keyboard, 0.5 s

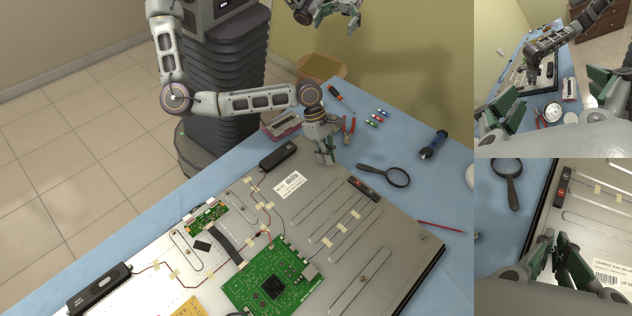R 299 743 564, 37 83 -43, -75 -1 -66, 9. L 320 494 929, -52 44 -73, -77 12 63, 112. Camera 818, 0 80 60, 100 0 0

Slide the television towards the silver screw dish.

R> d27 w22 x9
